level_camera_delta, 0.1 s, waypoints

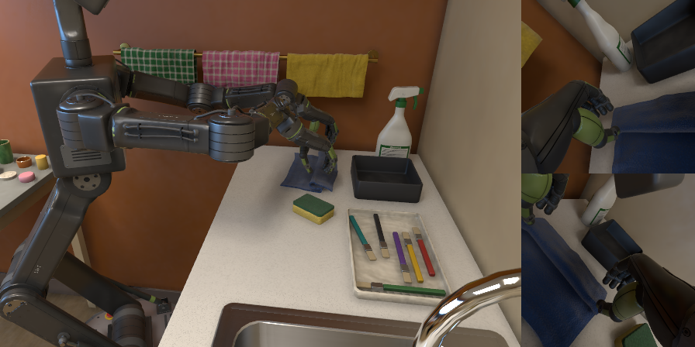R 169 506 1016, 14 99 1, 98 -14 12, 28, tips 15 25 124, 21 68 125, 4 69 125, -13 69 121, -28 71 109. L 214 506 1201, 15 99 6, -97 16 -18, 28, tips 15 -25 124, 21 -68 125, 4 -69 125, -12 -69 121, -27 -71 109. Base. Camera 1483, 0 46 89, 100 0 0

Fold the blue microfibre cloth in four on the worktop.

R485495500500499501499t500500500i500500500m500500501r500500500l500500500 L485495505500499501499t500500500i500500500m500500500r500500500 B501500500
